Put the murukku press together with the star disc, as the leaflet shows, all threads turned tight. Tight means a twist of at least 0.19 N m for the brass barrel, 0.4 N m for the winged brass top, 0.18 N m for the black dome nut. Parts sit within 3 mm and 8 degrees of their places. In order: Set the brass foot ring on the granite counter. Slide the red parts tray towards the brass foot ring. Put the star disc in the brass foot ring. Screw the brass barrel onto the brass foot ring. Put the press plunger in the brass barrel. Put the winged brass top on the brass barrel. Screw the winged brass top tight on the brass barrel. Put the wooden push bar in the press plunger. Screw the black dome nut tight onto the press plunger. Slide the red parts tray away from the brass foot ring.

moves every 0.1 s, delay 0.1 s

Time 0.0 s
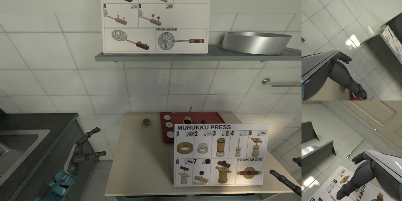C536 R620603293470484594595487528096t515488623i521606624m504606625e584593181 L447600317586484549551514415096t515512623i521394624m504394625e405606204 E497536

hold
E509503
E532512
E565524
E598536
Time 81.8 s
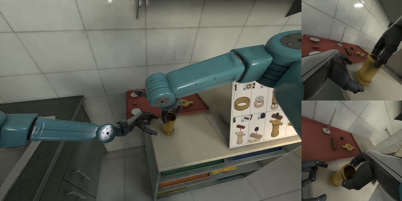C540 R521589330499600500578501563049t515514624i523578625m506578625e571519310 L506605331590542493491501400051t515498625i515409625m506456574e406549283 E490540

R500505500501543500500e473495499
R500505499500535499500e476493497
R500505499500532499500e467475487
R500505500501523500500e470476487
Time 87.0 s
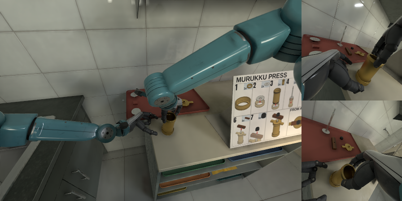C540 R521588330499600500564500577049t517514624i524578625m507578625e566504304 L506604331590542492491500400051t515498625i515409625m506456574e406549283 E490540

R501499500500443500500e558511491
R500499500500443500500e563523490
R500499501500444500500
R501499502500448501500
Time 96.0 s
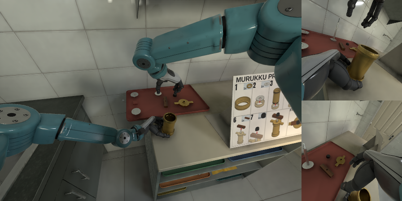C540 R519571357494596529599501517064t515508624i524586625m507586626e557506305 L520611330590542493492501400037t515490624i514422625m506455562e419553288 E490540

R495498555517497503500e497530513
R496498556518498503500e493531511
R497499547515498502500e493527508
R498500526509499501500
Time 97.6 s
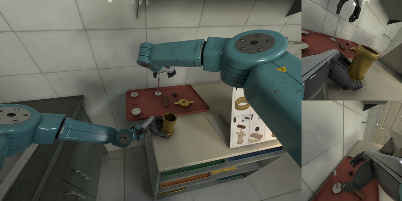C540 R516569388488582556598499521065t515506624i523588626m507583625e553522311 L520611330590542493492501400037t515490625i514423625m506455562e419553288 E490540

Rt500485498i493512497m500473459
Rm501488471
Ri498503499m501496487
Rm501498493
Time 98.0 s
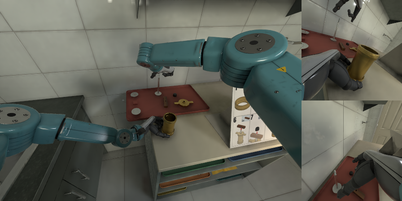C540 R516569388488582556598499521071t515489623i516604624m506545581e553522311 L520611330590542493492501400037t515490625i514423625m506455562e419553288 E490540

Rm500500496
R499502502t500504501i500491502
R499504504t500509501i500489501
R499505505t500513501i500489501
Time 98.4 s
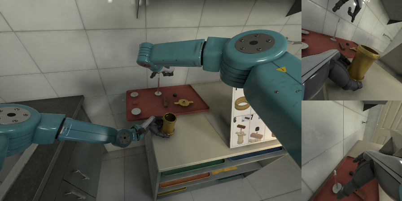C540 R516570388488582556598499521069t515489623i515603625m506544575e553522311 L520611330590542493492501400037t515490625i514423625m506455562e419553288 E490540

R499505506t500513500i500489500
R499506506t500512500i500488500
R498506506500499501500t500512500i500489500 Lt501467493
R498506506t500513500i500488500
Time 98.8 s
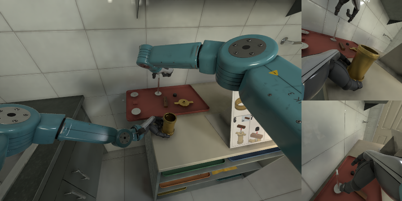C540 R516572390488582556598499521045t515505624i515586625m506544575e551524311 L520611330590542493492501400037t515490625i514423625m506455562e419553288 E490540

R499505506t500511500i500488500
R499506506t500509500i500489500
R499506507t500509500i500495500
R499506507t501500500i500497500
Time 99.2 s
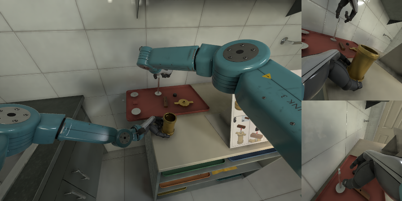C540 R515574393487582556598500522024t515519624i515572626m506544575e549526311 L520611330590542493492501400037t514490624i514423625m506455562e419553288 E490540

R499505506t501509498i501487497m500500498
R498505506t500502500i500498500m500500499
R498506506t500508499i500493499
R499506506t499499501i499505501m500500501
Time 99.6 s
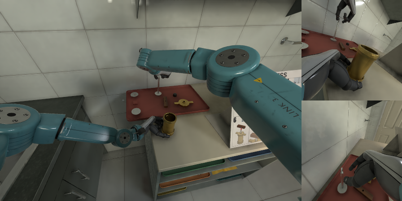C540 R515576395487582556598500522013t516526624i516563624m506544573e546529311 L520611330590542493492501400037t514490624i514423625m506455562e419553288 E490540

R499506506
R498505506
R498505506t500499500
R499506506
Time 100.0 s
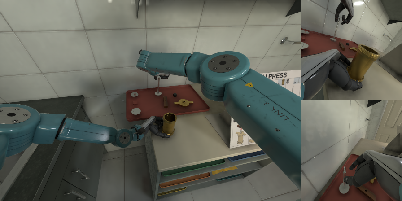C540 R514579397487582556598500522015t515526625i515567625m506544574e543532311 L520611330590542493492501400037t514490624i514423625m506455562e419553288 E490540

R499506506
R498505507
R498505507
R499505505
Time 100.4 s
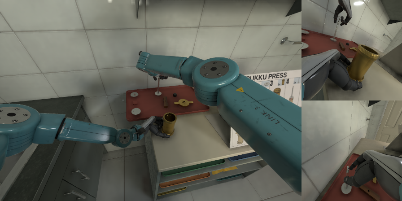C540 R513581400487582556597500522015t515525624i515568625m506544574e539535310 L520611330590542493492501400037t514490624i514423625m506455562e419553288 E490540

R499503503
hold
hold
hold
